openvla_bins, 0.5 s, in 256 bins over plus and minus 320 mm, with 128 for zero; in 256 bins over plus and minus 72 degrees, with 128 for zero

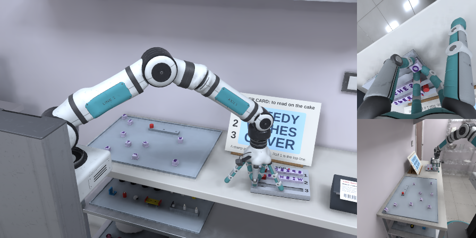R 284 224 1375, 2 89 45, 25 -44 87, 20, tips 0 -19 147, 100 -32 140, 10 15 146, -10 15 146, -93 -30 144. Base. Camera 860, -2 -89 -45

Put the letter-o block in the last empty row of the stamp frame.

129 128 128 128 128 128 51 128 126 128 129 128 127 129 129 128 126 130 128 127 128 127 128 128 128
